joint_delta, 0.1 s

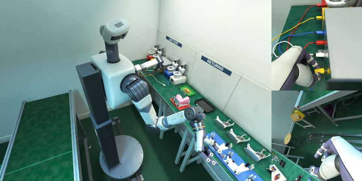R joints 16 3 55 131 -55 -90 128, 209 -652 252, 27 -92 -28, -88 -12 -46, 12, tips 15 28 124, 15 66 125, 6 43 74, -10 41 66, -22 39 59. L joints 46 11 -17 54 -11 -81 118, 738 326 45, 50 -14 -85, 13 -96 24, 0, tips 11 -37 123, 16 -58 126, 7 -45 63, -10 -43 56, -22 -42 51. Torso joints 723. Base. Camera -254 -710 894, 42 66 -63, 84 -55 -2

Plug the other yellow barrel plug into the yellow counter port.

R501500497495497501502501t500500500i500500500m500500500r500500499l501500500 L521488497459494517513500t508468484i508536480m500500500r500500500l501501501 B500500500
